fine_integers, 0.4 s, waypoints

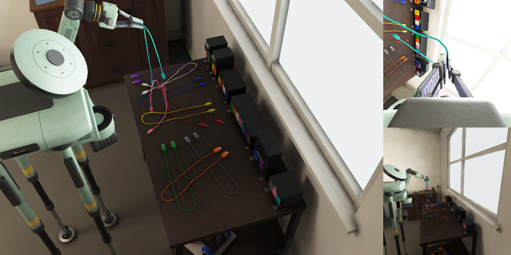R 485 231 524, 90 -14 -42, 44 22 87, 2. Base. Camera 276 -1103 1483, 19 61 -77, 95 -33 -3
48539,23092,52367,13685,15649,7128,180,0,0,0

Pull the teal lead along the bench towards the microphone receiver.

48540,23104,52325,13684,15665,7122,0,11,-25,-1
